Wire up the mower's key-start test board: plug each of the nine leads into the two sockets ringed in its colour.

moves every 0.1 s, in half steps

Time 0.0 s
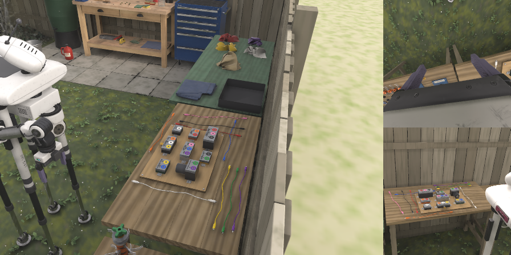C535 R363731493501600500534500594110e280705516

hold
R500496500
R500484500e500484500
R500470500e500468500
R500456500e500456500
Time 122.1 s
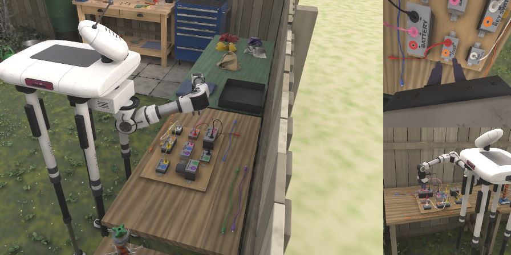C535 R518751654502599488401500485026e516682571

R597458509518550500500e506514476
R610476509523556499500e505510480
R614488511522558496500e504512487
R617496510522560493500e504514493
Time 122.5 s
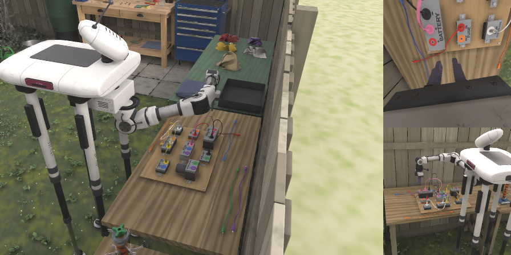C535 R539744656500600502403500522026e517685567

R614500511522560490500e504514498
R615500512522560487500e503512503
R615506512520558486500e502514510
R614516511519558485500e502516518
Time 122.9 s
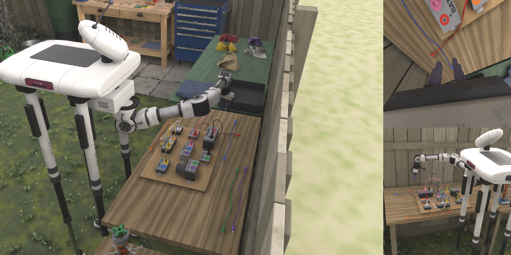C535 R563744658510598515420499560026e517688568

R608534508516560482500e503522521
R598552510514560478500e504528528
R581574508513560477500e504532528
R560594508510560477500e503538530
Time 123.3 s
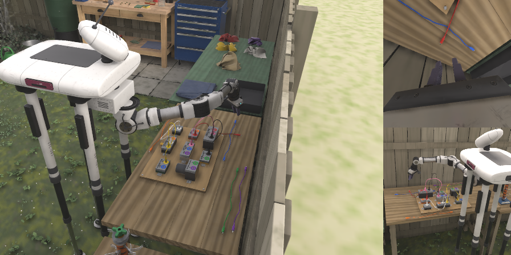C535 R583754660529594517452499588026e518693573

R539606505509560475500e503540532
R519614503506558476500e499540537
R506608503503556476500e494538546
R499594501502554477500e492540557
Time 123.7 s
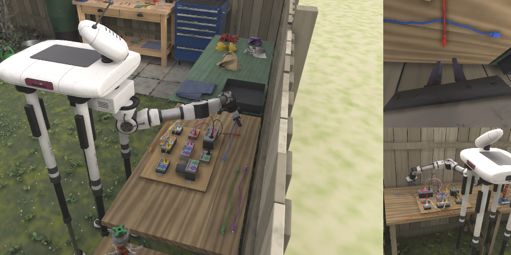C535 R589773660546588506487500599026e518701581

R499570501500546479500e489536554
R499550499498536485500e489534549
R500530500498522490500e491522537
hold
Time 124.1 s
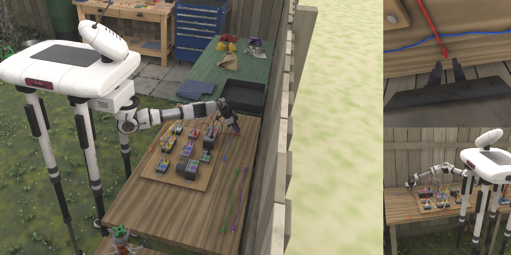C535 R589787661557581490518500598026e516708591

R500504500501502499500
R499500499
hold
hold
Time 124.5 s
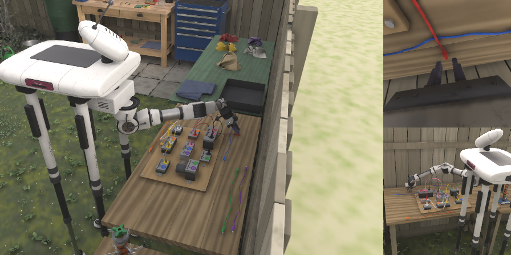C535 R589787660558581490519499598026e516708591

R500516500499500501500
R499532499
R499534499
R501520499500500500474
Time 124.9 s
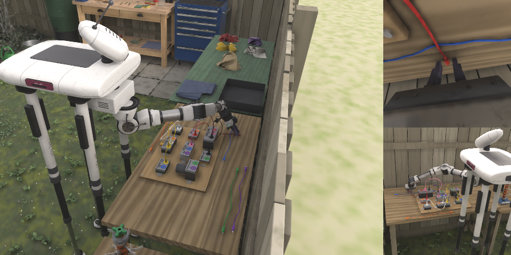C535 R589792660557582489519499598026e515711592

R500508500
hold
hold
hold
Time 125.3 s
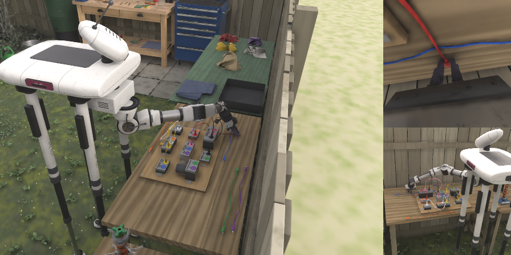C535 R589793660557582489519499598011e515712592

hold
R500498500
R500482500
R500460500
